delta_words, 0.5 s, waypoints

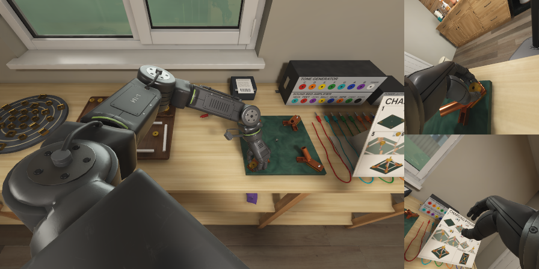R 515 254 91, 17 77 62, 20 -64 74, 28, tips 13 19 105, 20 59 105, 5 60 105, -8 34 55, -18 33 50. L 189 583 312, 0 100 0, -59 0 80, 17, tips 14 -24 104, 21 -55 105, 5 -54 106, -9 -36 47, -18 -35 42. Base. Head 40 52. Camera 625, 0 79 61, 100 0 0

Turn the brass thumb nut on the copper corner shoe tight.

R right 0t500500500i500499500r500500499l500500500 L right 0 cw 1 open 8t500505500i501495500m500495500r500500500l501501501 B500500500 E500500
